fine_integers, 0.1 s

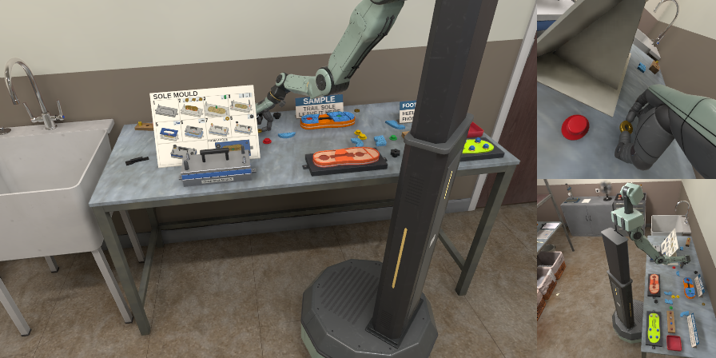R 682 -127 10, 1 1 -100, 82 57 2, 11, tips 22 35 128, 24 76 131, 8 53 77, -13 50 70. Base. Camera -354 1068 825, 53 -63 -57, -79 -62 -4
68189,-12740,984,14558,27772,244,1052,2242,3502,12840,2364,7644,13062,825,5283,7743,-1329,4964,6966,0,0,0

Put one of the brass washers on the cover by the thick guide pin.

68638,-11957,4876,14310,27767,215,0,2310,3938,12711,2456,7078,12816,818,5363,7639,-1326,4975,6868,24,0,-3
